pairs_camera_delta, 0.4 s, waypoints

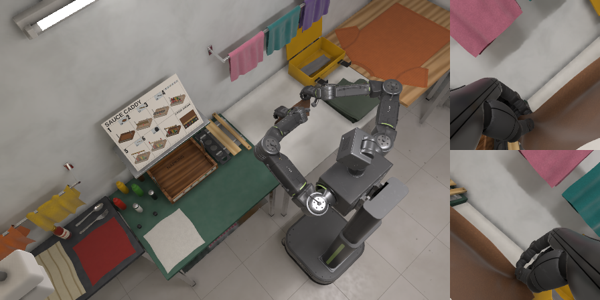R 441 -285 1848, -1 36 93, -64 -72 27, 0, tips 15 40 101, 18 50 104, 3 37 105, -10 41 102, -24 42 92. L 308 -181 1807, 0 36 93, 64 72 -27, 2, tips 12 -39 103, 17 -50 105, 3 -57 105, -11 -50 103, -23 -51 92. Base. Camera 1821, -10 -48 -87

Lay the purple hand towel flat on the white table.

R: position x=+0 y=+0 z=-1 rotation rx=+0.1 ry=+0.1 rz=+0.0 thumb thumb_x=-2 thumb_y=+3 thumb_z=-1 index index_x=+0 index_y=-1 index_z=+0 middle middle_x=+1 middle_y=-2 middle_z=-2 ring ring_x=+0 ring_y=+0 ring_z=+0 little little_x=+0 little_y=+0 little_z=+0 | L: position x=+0 y=+0 z=-1 grip=-2 thumb thumb_x=+2 thumb_y=-9 thumb_z=-4 index index_x=+0 index_y=+7 index_z=-2 middle middle_x=+0 middle_y=+0 middle_z=+0 ring ring_x=+0 ring_y=+0 ring_z=+0 little little_x=+0 little_y=+0 little_z=+0 | base forward=+6 left=-107 turn_left=+0.0
